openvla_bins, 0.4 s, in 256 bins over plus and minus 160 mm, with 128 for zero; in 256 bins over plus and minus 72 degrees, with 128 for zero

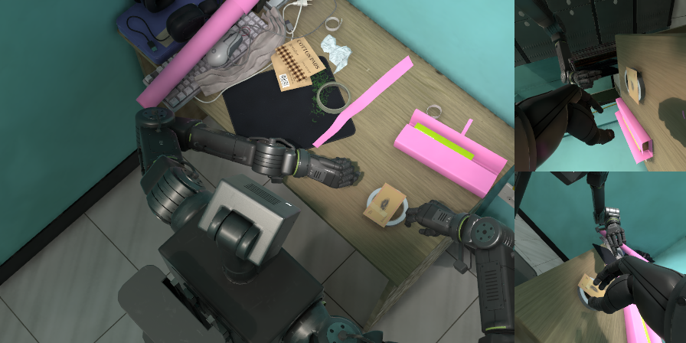R 359 124 1582, -19 24 95, -79 -61 0, 20, tips 13 23 105, 20 55 106, 6 55 106, -9 34 56, -18 33 50. L 213 -9 1623, 75 -29 60, -61 -64 46, 20, tips 13 -16 105, 13 -62 105, 5 -36 62, -8 -34 55, -18 -33 50. Camera 2359, -4 -40 -92

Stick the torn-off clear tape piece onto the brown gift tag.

done
